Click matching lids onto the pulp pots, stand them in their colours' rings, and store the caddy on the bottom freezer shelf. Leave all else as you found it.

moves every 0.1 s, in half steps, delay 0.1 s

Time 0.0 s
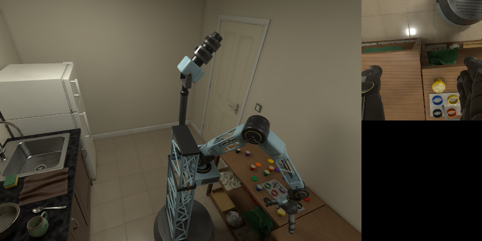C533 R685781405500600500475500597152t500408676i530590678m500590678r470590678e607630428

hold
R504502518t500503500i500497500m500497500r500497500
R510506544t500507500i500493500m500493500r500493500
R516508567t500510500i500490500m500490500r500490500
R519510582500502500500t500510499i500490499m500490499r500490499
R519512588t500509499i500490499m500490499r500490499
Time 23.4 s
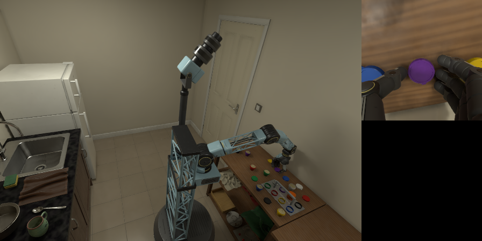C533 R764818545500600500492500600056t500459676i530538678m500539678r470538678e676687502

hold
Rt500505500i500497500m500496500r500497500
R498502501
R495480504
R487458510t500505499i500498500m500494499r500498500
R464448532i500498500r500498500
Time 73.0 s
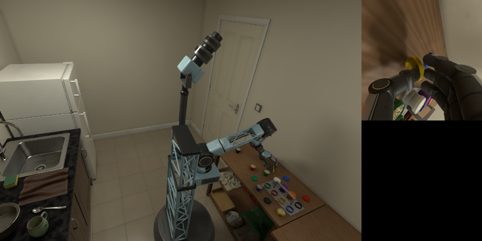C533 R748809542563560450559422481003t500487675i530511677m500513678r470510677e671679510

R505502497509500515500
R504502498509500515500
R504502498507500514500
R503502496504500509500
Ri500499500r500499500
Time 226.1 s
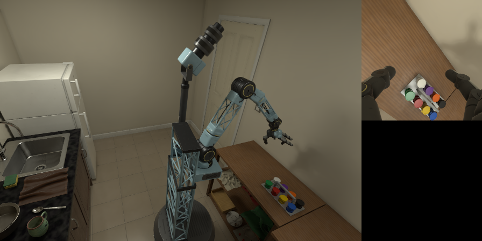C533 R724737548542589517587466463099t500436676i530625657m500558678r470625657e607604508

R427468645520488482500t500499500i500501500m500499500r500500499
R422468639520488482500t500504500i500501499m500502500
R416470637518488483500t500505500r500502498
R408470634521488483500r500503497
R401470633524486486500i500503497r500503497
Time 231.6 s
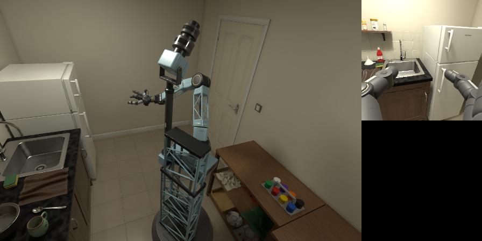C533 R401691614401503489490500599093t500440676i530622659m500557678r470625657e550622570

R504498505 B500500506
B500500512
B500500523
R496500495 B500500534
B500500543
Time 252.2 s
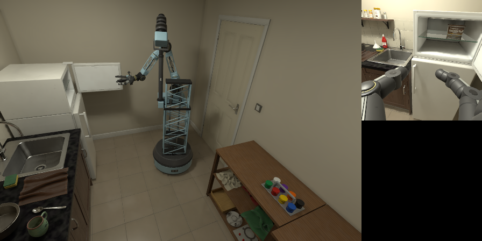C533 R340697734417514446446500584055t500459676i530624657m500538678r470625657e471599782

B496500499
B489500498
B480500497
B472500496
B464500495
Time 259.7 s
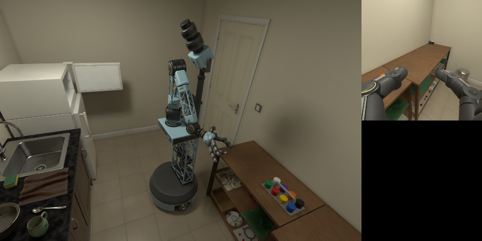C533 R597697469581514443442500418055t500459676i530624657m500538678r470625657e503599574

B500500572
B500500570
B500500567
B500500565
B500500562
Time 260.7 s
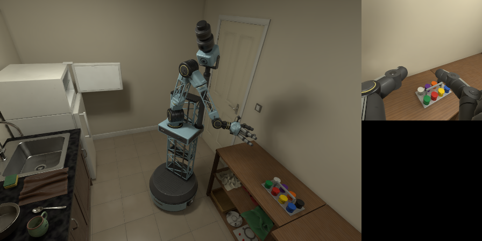C533 R656697523598514486485500401055t500459676i530624657m500538678r470625657e525599573

B500500544
R499500498 B500500541
B500500538
B500500534
B500500530
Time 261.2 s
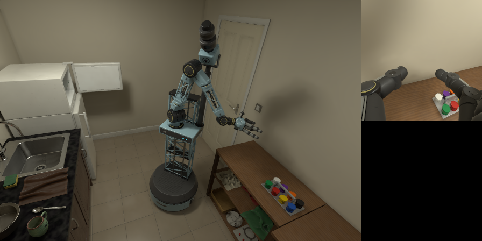C533 R668697545599514501501500400055t500459676i530624657m500538678r470625657e532599575

B500500526
R497498499 B500500523
B500500519
B500500515
R499500498 B500500511
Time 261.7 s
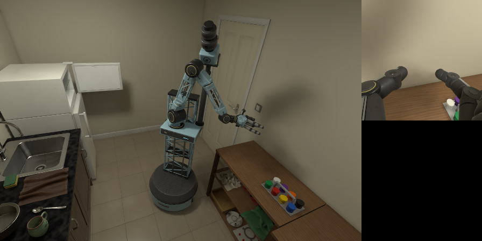C533 R674697558599514509509500400055t500459676i530624657m500538678r470625657e535599577

B500500508
hold
hold
hold
R510516484501508502500t500503500m500498500
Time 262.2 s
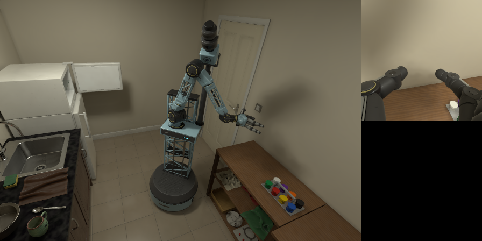C533 R675697561598514511511500401055t500459676i530624657m500538678r470625657e536599577

R524534467503516505500t500506500m500495500
R541556445505526506500
R553570429506534508500t500505499m500495500
R559580419505540511500t500510498i500498502m500487497r500497502
R564586415506542513500t500502500i500501500m500499500r500500501e590544471
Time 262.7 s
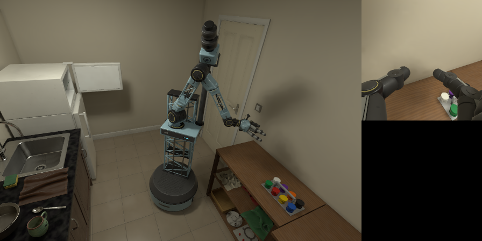C533 R684710548598519492491504400044t500465676i530624657m500532678r470624657e546603569

R563588413508544512500m500501500e599548480
R563588413508544512500r500502499e602554487
R565588412506544513500m500502501
R566588414506544513500
R566588414506546513500
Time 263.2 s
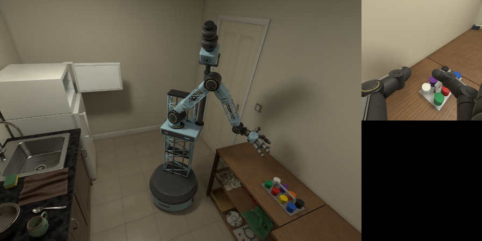C533 R701733524586531459455507411041t500467676i530624658m500531678r470625656e571617563

R566586414506546513500
R563582417506542513500e604582524
R560578421505540511500
R556568427505540511500e583590503
R553564433505540511500e568596475
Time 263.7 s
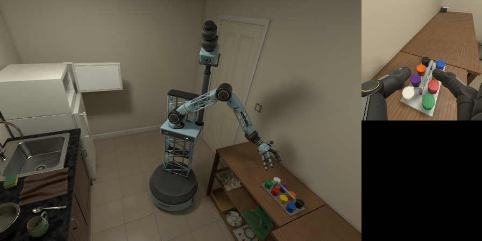C533 R718755501562542433425505434041t500467676i530624658m500531678r470625657e598638566

R546562434505538511500e561602469
R543562437506534508500
R544560439505530506500
R543560440503522505500
R542566438
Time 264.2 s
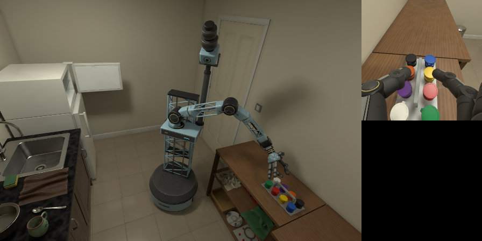C533 R730772485535550421408501460041t500467676i530624658m500531678r470625657e614664559

R537562443
R526550457499500498500
R516530473
R507512488
hold
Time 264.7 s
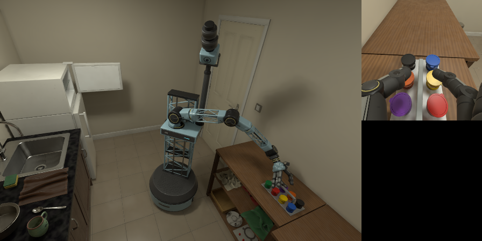C533 R737785474532550420407500463041t500467676i530624658m500531678r470625657e621687554

hold
hold
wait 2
R500500504
R502500508
hold
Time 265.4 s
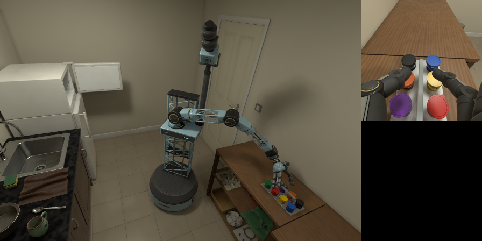C533 R737785474532550420407500463041t500467676i530624658m500531678r470625657e621688554

hold
R499498498
Rt500501500m500499500
R498518501t500505500m500495500
R496544502t500506500
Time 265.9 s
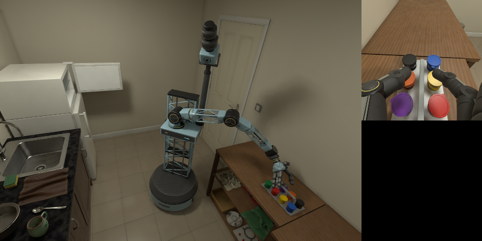C533 R738785474532550420407500463041t500467676i530624658m500531678r470625657e621688554

R496562502t500506500m500495500
R498560501t500506500m500494500e512542507
R498552501t500506500m500495500
R500544500t500506500m500494500
R497532499t500506500m500494500
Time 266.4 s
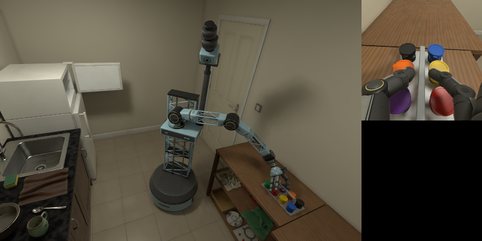C533 R737800474532550420407500463024t500476676i530624658m500523678r470625657e623697555

Rt500506500m500494500
Rt500505500m500494500
R501496502t500501500m500494500
Rm500494500
R497498499t500510496i500500499m500486494r500499501
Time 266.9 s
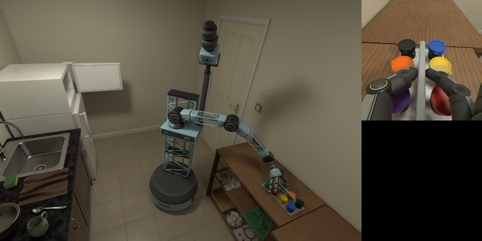C533 R737803474532550420407500463012t500481676i530624658m500516679r470625657e624701555

Rt500524489i500497502m500466481r500496504
Rt500536480i500494505m500452466r500492507
R501498502t500537478i500493505m500451463r500491507
Ri500494504m500450464r500492507
Rt500536479i500496503r500492506
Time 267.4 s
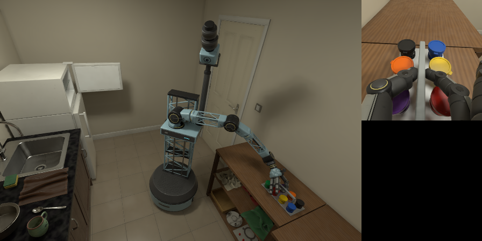C533 R737803474532550420407500463006t500483675i530612668m500513677r470616664e624701555

Ri500499500r500492505
Rr500492505
Ri500501499r500493504
Rr500493504
R499498503r500493504
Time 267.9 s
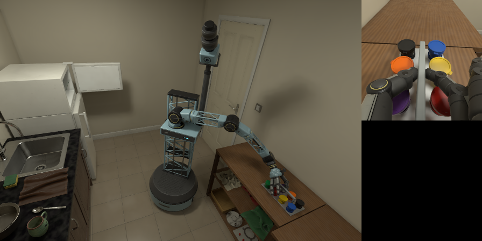C533 R737803474532550420407500463006t500483675i530603673m500513678r470605671e624701555

hold
R499488503r500496502
R499476503
R499454503
R498430501m500450463r500498501
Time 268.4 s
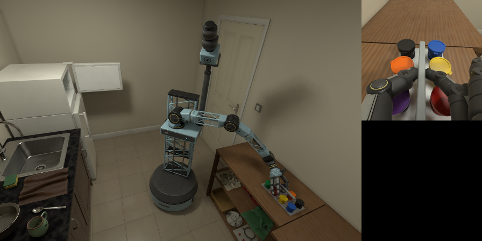C533 R737802474532551420407500463006t500483675i530603673m500513678r470598675e624700554

R495414503
R488420503
R485440505
R485466505
hold
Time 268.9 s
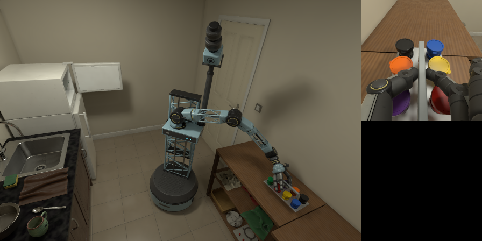C533 R738789474532550420407500463006t500484675i530603673m500513678r470597676e620685554

hold
hold
hold
hold
hold
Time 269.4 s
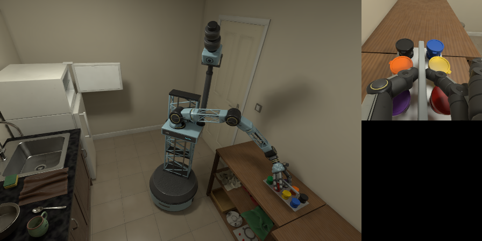C533 R737787474532550420407500463006t500484675i530603673m500513678r470597676e620684554

R500498504
hold
hold
hold
R495468504
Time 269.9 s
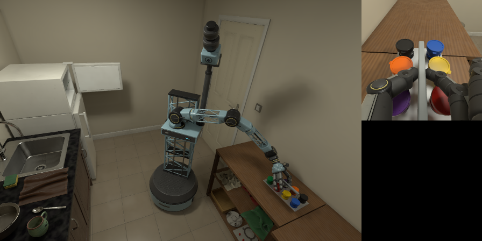C533 R737788474532550420407500463006t500484675i530603673m500513678r470597676e621687554

R491442504e494470505
R474420506499496498500
R447420510500492500500
R419420507498488501500e454410482
R401422507499486498500
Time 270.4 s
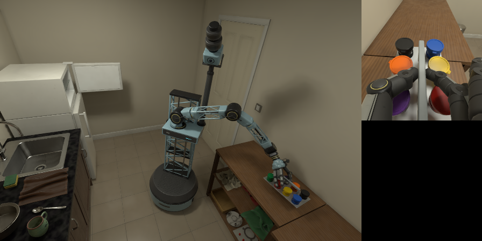C533 R732776474535550421409500459006t500484675i530603673m500513678r470597676e616672555

R394424510499486498500
R395424512500484500500
R399430510500484500500
R402436504500484500500
R406440502501486502500
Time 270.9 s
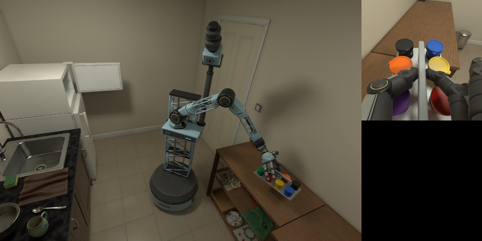C533 R707758477547549427416501446006t500484675i530603673m500513678r470597676e595642553

R411444500501486502500
R420448498501484502500
R422450499501484502500
R410436507500484500500
R400428509499484498500
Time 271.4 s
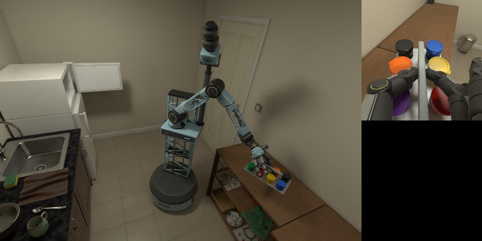C533 R684744477557550435424500435006t500484675i530603673m500513678r470597676e573624550

R400430508500484500500
R404434503500484500500e408450521
R415440503500484500500e418452537
R418444505500484500500e427458548
R419440507500486500500e429464547
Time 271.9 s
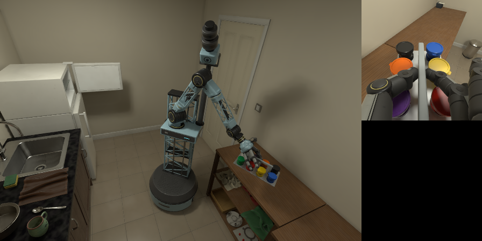C533 R660729478566550443435500424006t500484675i530603673m500513678r470597676e548609555

R425444505500488500500e436470543
R430452502500490500500e442474541
R440456504500490500500e444480531
R449460504500492500500e450486521
R470472501501494497500e470492512
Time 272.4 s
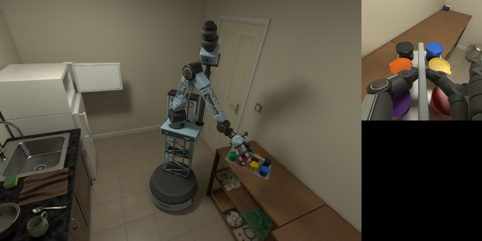C533 R642717479571550450443499418006t500484675i530603673m500513678r470597676e531601566

R489488501e491500504
Re499502498
R500492504500500500500
hold
hold
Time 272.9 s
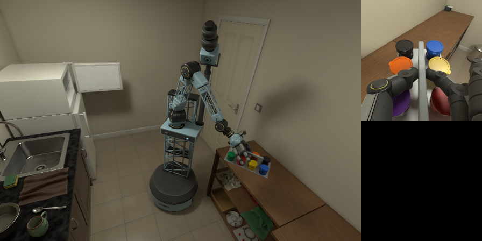C533 R640716479572550452444500417006t500484675i530603673m500513678r470597676e528599567

hold
hold
R496490502
R498490501
hold
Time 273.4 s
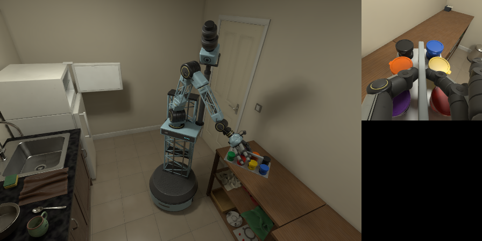C533 R640715479572550452444500417006t500484675i530603673m500513678r470597676e528599567

hold
R497492504
hold
R496492502 B498500501
B492500501
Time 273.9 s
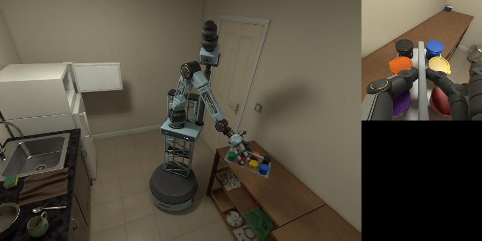C533 R640715479572550452444500417006t500484675i530603673m500513678r470597676e528599567

B483500501
B472500500
B461500501
B452500501
B445500502
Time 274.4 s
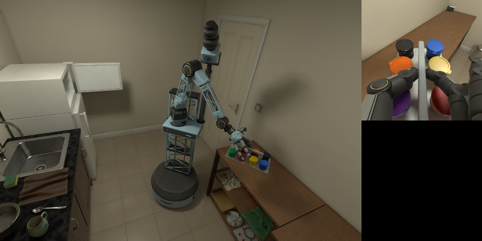C533 R645715492572550452445500417006t500484675i530603673m500513678r470597676e531599577

B439500502
B434500502
B431500502
B430500502
B431500502
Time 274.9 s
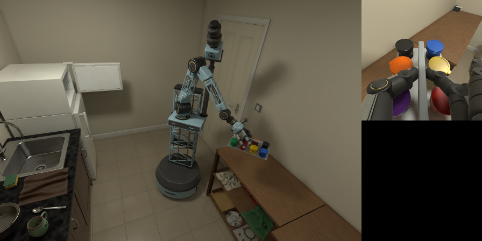C533 R657715525572550453445500416006t500484675i530603673m500513678r470597676e543599608

B434500502
B438500502
B444500501
B452500501
B461500501
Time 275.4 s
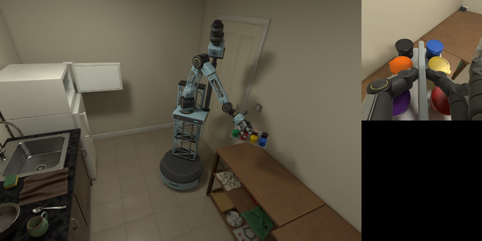C533 R669715557573550453445500416006t500484675i530603673m500513678r470597676e554599640

B470500501
B480500501
hold
B498500497
B501500492
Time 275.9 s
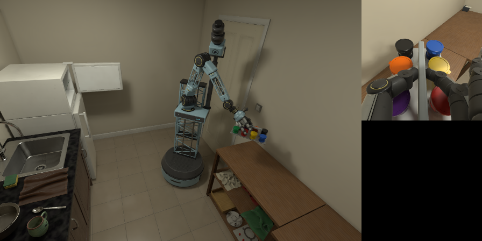C533 R673715568573550453446500416006t500484675i530603673m500513678r470597676e559599653

B500500486
B500500480
B500500474
R494492501 B501500469
B500500464
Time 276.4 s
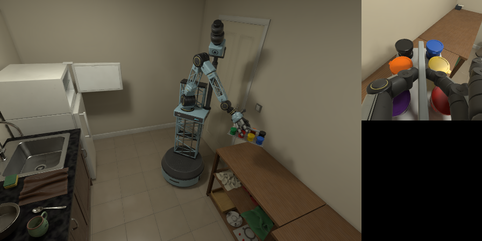C533 R664715559569550448440500420006t500484675i530603673m500513678r470597676e556599652

B500500458
R497492504 B500500453
B500500449
B500500444
R495492504 B500500440
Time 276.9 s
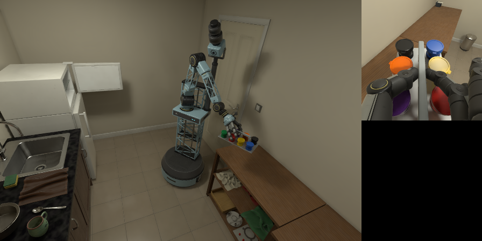C533 R641715543561550439429500429006t500484675i530603673m500513678r470597676e548599651

B500500436
B500500432
R497492504 B500500428
B500500426
B500500424
